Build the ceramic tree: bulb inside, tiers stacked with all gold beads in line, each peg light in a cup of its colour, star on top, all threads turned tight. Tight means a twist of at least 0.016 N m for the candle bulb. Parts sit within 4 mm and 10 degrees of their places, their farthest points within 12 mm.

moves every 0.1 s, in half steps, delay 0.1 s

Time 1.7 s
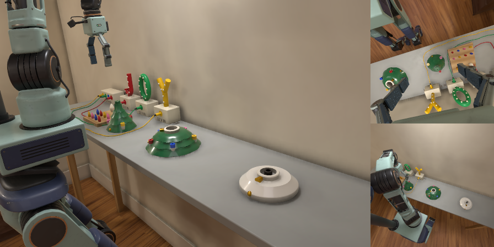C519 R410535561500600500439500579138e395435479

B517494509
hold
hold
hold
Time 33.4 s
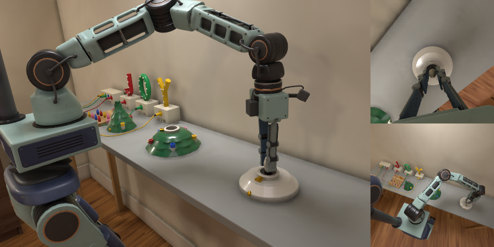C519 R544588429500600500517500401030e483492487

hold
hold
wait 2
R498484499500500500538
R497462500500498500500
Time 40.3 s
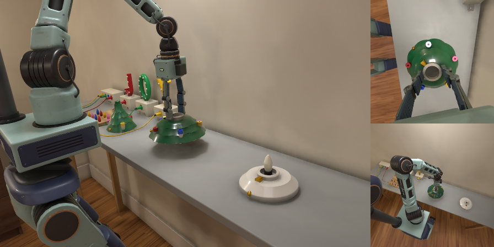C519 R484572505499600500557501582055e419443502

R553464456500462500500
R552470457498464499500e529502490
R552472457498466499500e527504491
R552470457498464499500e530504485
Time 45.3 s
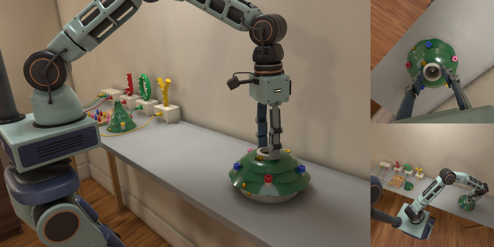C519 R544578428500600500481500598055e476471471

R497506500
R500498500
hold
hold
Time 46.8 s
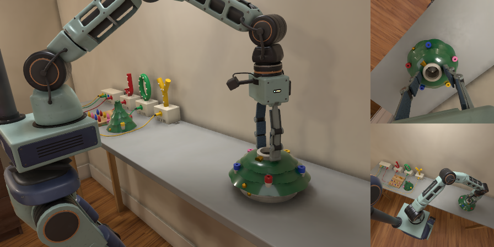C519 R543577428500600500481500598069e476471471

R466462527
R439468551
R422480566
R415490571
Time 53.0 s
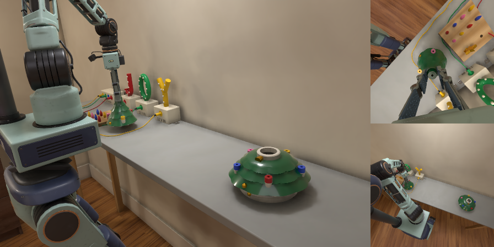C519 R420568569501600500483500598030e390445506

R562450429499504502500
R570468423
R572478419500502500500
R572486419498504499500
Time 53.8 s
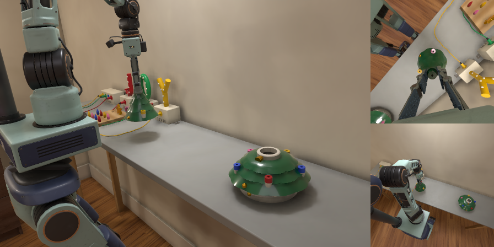C519 R449555535500600501487499599030e405434480

R573490418498504499500
R572490419500504500500
R573488418
R572488419498504499500
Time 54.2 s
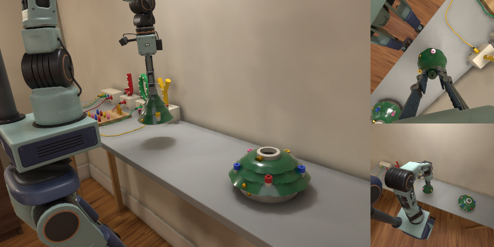C519 R465553517499600501489499599030e408433472

R572488419
R572490419498502499500e512504527
R573490418498504499500
R572490419
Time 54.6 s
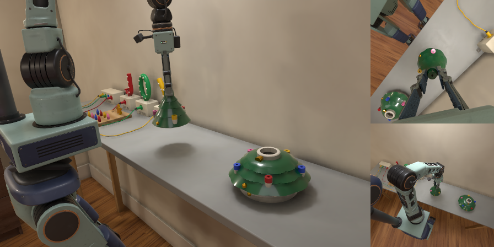C519 R481551499499600501491499600030e411434474

R573488418498504499500
R575488419
R573490418498502499500
R573490418497504497500
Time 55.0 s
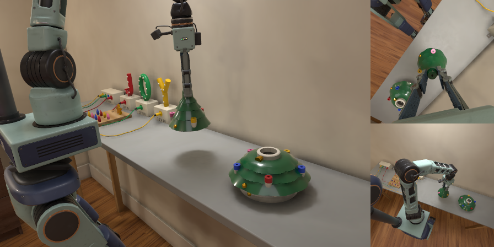C519 R497549481499600501494499600030e419436483

R572488419
R571488418498502499500e570530515
R572488417498502499500e576534507
R573488418498504499500e575534496
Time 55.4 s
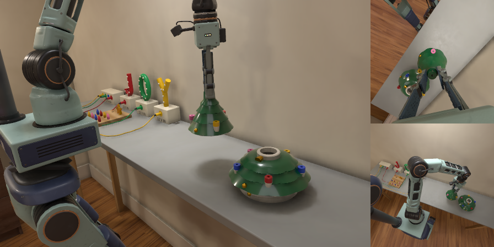C519 R513547463499600501496499600030e434442487

R572488419e575534486
R572490419500504497500e574538478
R571492418
R567494423498502499500
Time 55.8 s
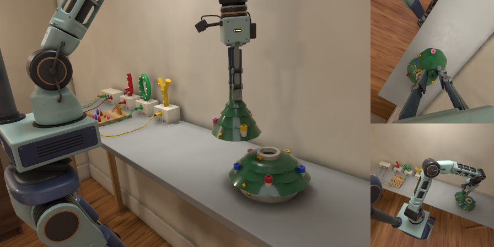C519 R529545446499600501499499600030e452451484

R562498429497504497500
R549504445
R538508456
R523514475
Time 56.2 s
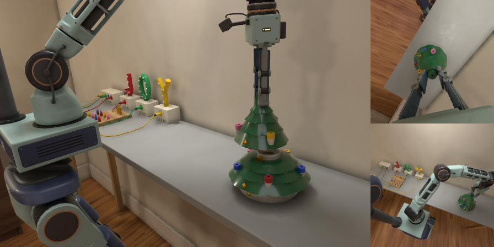C519 R542545431499600500500500600030e466460475

R512516489
R504508498
hold
hold
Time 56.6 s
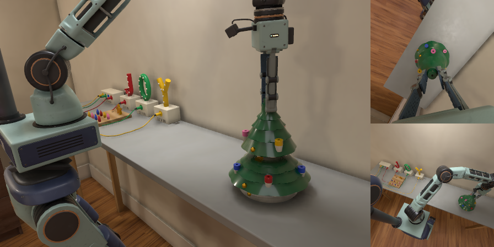C519 R544548429500600500501500600030e469463473

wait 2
R500500500
R501504498500502500500
R501506498
R500508500
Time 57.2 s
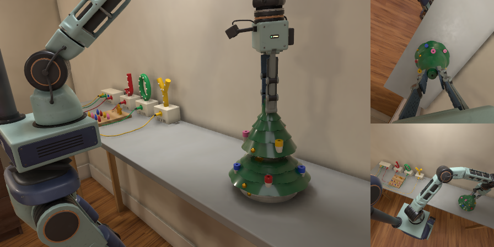C519 R544549428500600500501500600030e469464473

R499508502
R500508500
R500508500
R500508500
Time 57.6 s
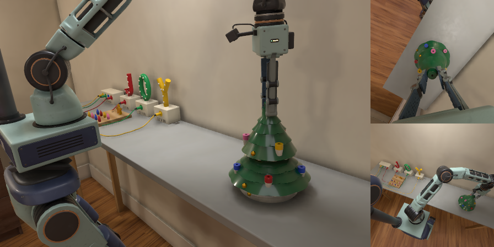C519 R544551429500600500501500600030e470464473

R500508500
R500508500
R498508499
R498508499
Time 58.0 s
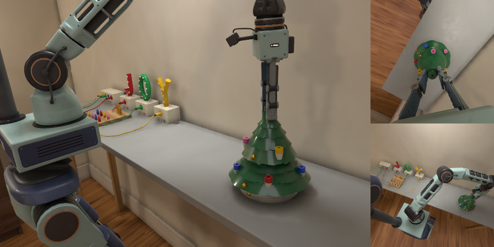C519 R544553429500600500501500600030e470465473

R500506500
hold
hold
R500498500
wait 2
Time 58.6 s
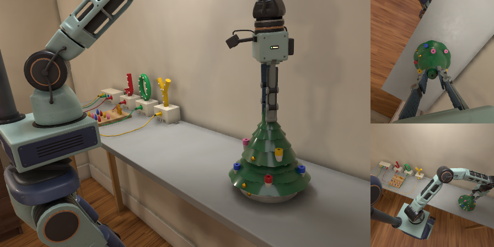C519 R544554428500600500501500600030e471465473

hold
R500500500500500500511
hold
hold
hold
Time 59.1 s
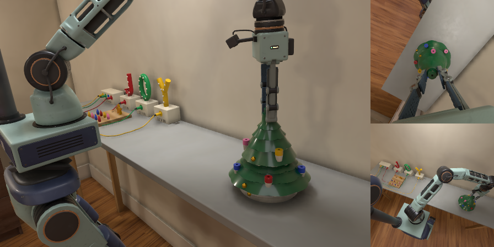C519 R544554428500600500501500600038e471465473

hold
hold
R500486500
R500464500
R499432502
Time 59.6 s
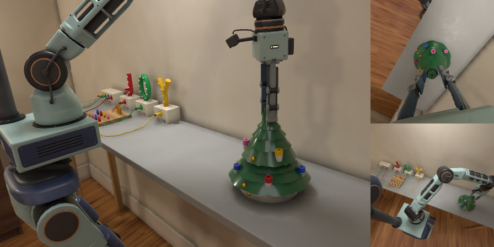C519 R544553428500600500501500600041e470465473

R493414505
R476432527
R454468551
R438496571e438456548
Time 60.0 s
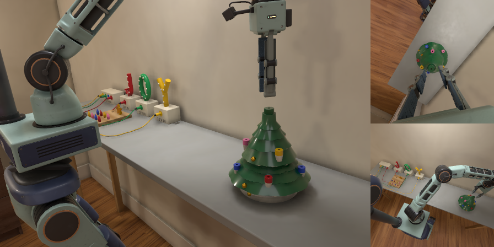C519 R542538431501600500501500600041e465459473

R430512577
R428520583
R429520582
R429520582
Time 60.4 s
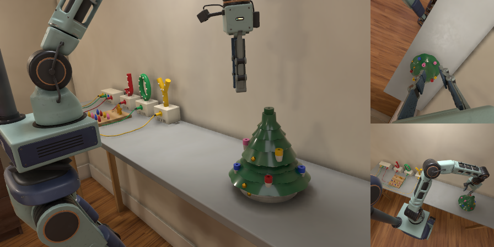C519 R528539447501600500501500600041e449449483

R428520583
R429520582e430472508
R429520579e435476502
R429520582e435478492
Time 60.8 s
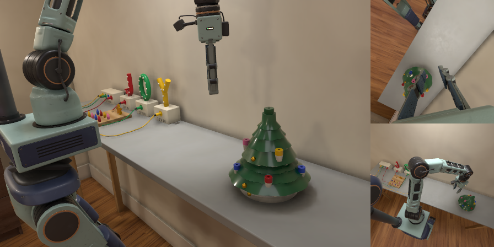C519 R512544465501600499501501600041e432441485

R429520582e440480482
R428520581e448482476
R428520583e453484472
R429520582e463488473
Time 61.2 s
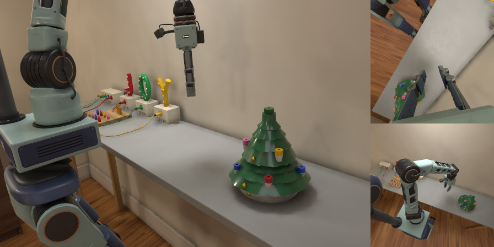C519 R496548483501600499501501600041e418436482

R428520583e470490473
R428520583e476492478
R428520581e482496488
R428520583e483498496
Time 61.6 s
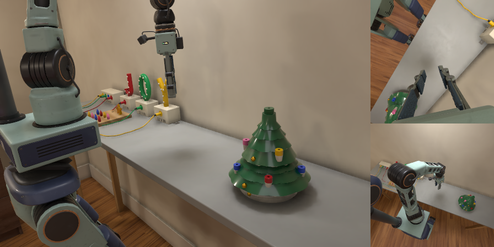C519 R480553501501600499501501600041e411434476

R429520582e485500506
R429520582503500503500e486502517
R428520581e484502526
R429518582e481504533
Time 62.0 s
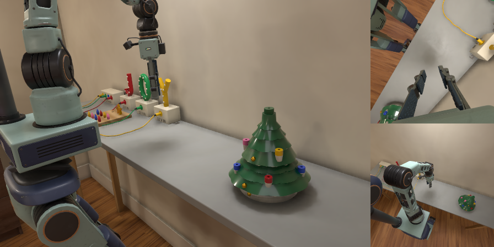C519 R464557519500600499501501600041e408434478

R429518582
R429520582
R428522581
R429520582503498500500
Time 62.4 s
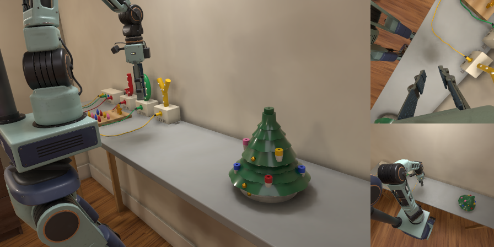C519 R448562537500600499501501600041e403436487

R428520583
R429518582
R429520582e462526554
R429520582e460530553
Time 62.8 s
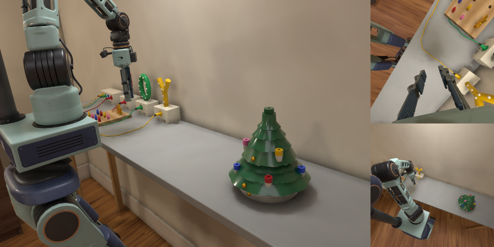C519 R433566555501600500501500600041e397440498

R429520582e463532550
R429520582
R428520583
R429520582
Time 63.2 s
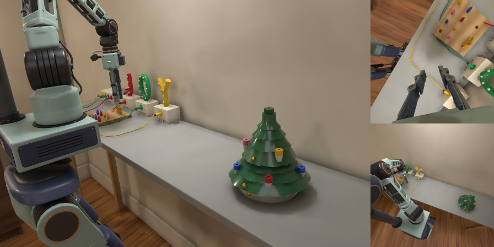C519 R417571573500600499501501600041e388447510

R431520580
R432524579
R433526577
R441528568
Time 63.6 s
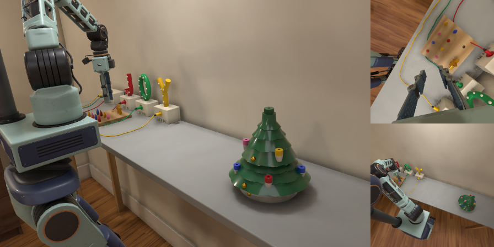C519 R401576591500600499501501600041e380458521

R455528553
R472526532
R487522516
hold
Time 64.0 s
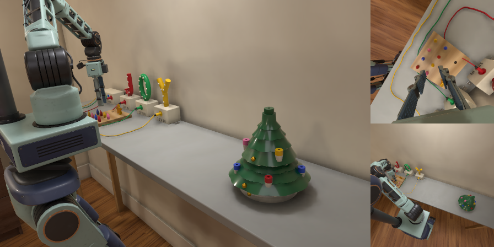C519 R391582603500600499501501600041e376467528

hold
hold
R500500500
hold
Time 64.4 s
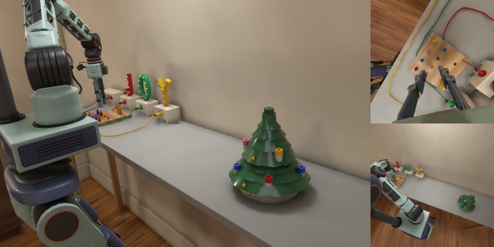C519 R390583603500600500501500600041e376468529

hold
hold
R501516498500500500485
R501536498e491518511
R500552497
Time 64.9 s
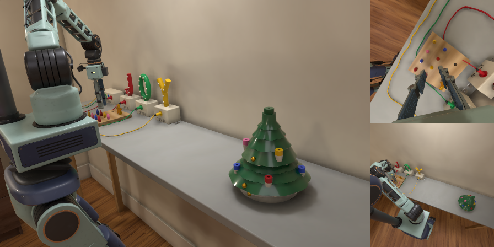C519 R390586603500600500501500600036e376469529

R500556497
R501542498
R500528500
R500514500
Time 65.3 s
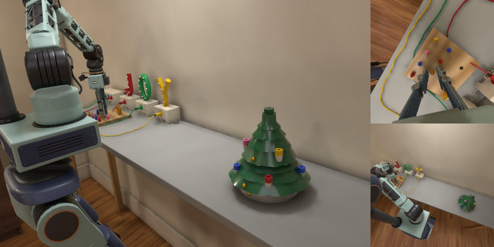C519 R390596603500600500501500600026e375474533

hold
hold
hold
R500500500500500500483
hold
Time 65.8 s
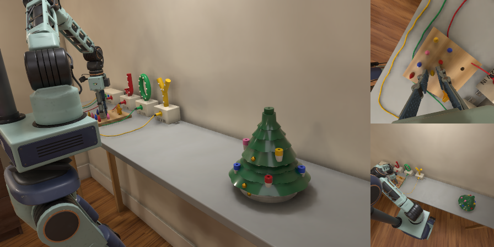C519 R390597603500600500501500600026e375475534

hold
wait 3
R500500500500500500497
R500500500500500500497
R500490500500500500505
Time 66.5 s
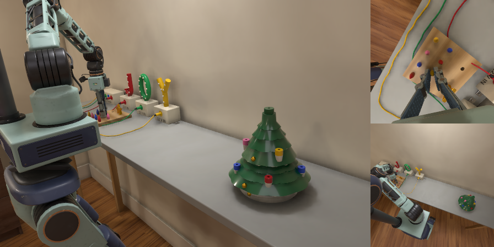C519 R390597603500600500501500600013e375475534

R500474500
R501446498
R504418498
R509400492500504500500
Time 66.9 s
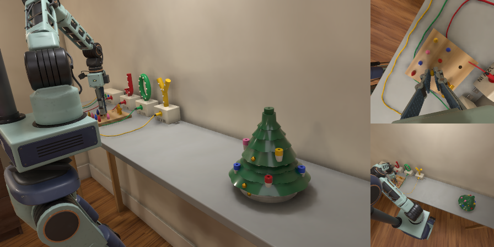C519 R390591603500600501501499600012e375471531

R515396484499508502500
R526400474497510500500
R539404464498514499500
R550422450498520499500e514452450
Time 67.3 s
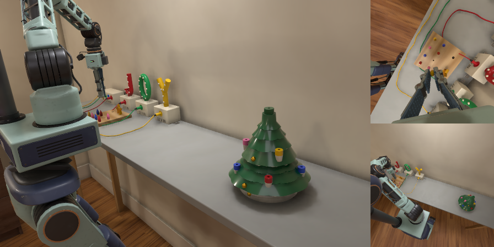C519 R394569599500600501506499600012e378459522

R562440439497526500500e517456450
R572462432497530500500e523460452
R578482429500532500500e525464456
R578494424500532500500
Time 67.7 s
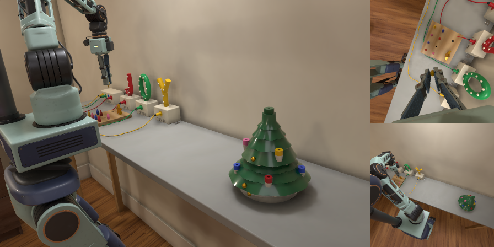C519 R407555587500600500524500597012e383449510

R580500423498532499500
R581502424498534499500
R580504426497534500500
R580502423497534500500
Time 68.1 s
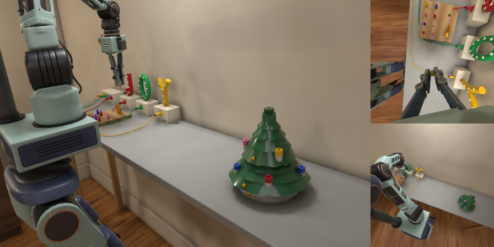C519 R425554570500600501547499588012e389442501

R580502423498532499500
R581502424500532497500
R580502426498532499500e518492484
R580502426498534499500
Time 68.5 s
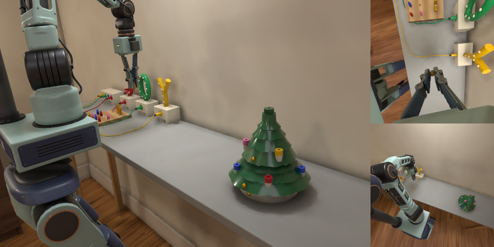C519 R442555554500600501568500573012e396439495

R578502424498534499500
R578502424498532499500
R580502423498532499500
R578504424498532499500
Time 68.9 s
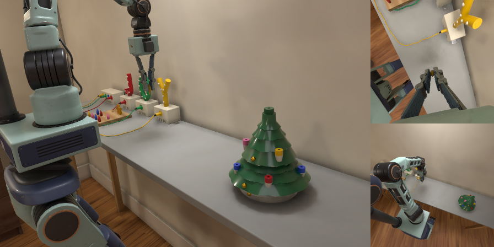C519 R460555537500600501584500554012e401438492

R578504424500532500500
R580502426500532500500
R580500426498532499500e535516530
R580502426498532499500
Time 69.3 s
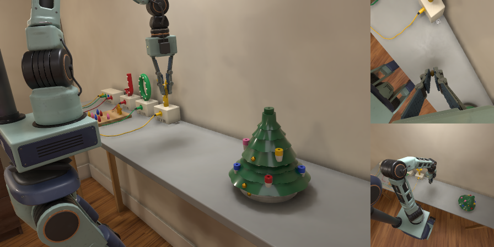C519 R477556520499600501595501531012e408439495

R577502426498532499500
R578502424498534499500
R580502426498532499500
R580502426498532499500
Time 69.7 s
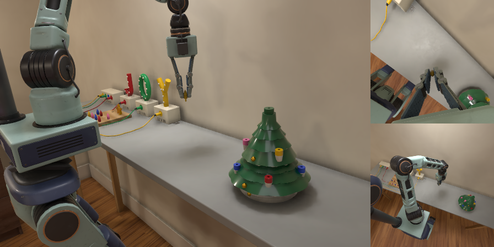C519 R495556504499600500600501506012e419443501

R577502426500532497500
R578502424500532497500
R580502423498534499500
R578504424500532500500
